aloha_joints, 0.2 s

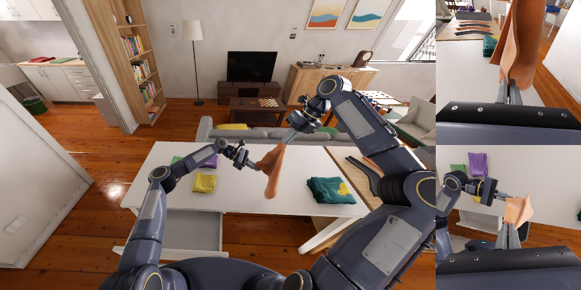R joints 37 44 82 61 -45 105 18, 520 -244 1223, 1 35 -94, 14 -93 -34, 2. L joints 9 92 75 55 -35 64 -76, 552 -172 1009, -27 -87 -41, -96 29 1, 3. Torso joints 575. Base. Camera 58 3 1596, 75 4 -66, 5 -100 0
[0.163, 1.609, 1.315, 0.953, -0.609, 1.119, -1.323, 0.03, 0.651, 0.760, 1.435, 1.061, -0.790, 1.833, 0.323, 0.02, 0.575, 0.000, 0.000, 0.000]

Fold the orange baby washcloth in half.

[0.201, 1.537, 1.290, 1.046, -0.650, 1.065, -1.228, 0.05, 0.676, 0.785, 1.477, 1.043, -0.781, 1.836, 0.201, 0.00, 0.574, 0.000, 0.000, 0.000]
